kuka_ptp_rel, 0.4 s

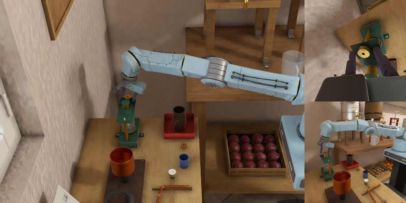R joints 7 77 -40 22 19 80 60, 829 -174 174, 30 -6 -95, -92 24 -31, 40. Torso joints 582. Camera 544 1181 1224, 10 -78 -62, -100 -7 -6

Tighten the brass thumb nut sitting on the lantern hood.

PTP_REL {A1 -2.16, A2 -0.45, A3 3.06, A4 1.35, A5 -8.27, A6 -1.14, A7 -39.55}
